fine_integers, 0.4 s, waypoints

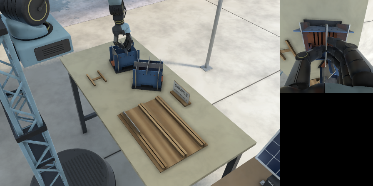R 648 289 1002, 12 -2 -99, 96 -23 12, 0, tips 0 -12 175, 30 7 177, 0 8 178, -30 9 177. Camera -106 -1020 1940, 41 61 -67, 83 -56 0
64835,28876,100213,23955,18853,1232,0,0,-1239,17478,3034,735,17744,0,775,17805,-3035,868,17697

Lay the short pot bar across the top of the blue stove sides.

64795,28833,100574,23949,18861,1225,76,0,-1443,17444,3034,945,17704,0,981,17763,-3034,1068,17655
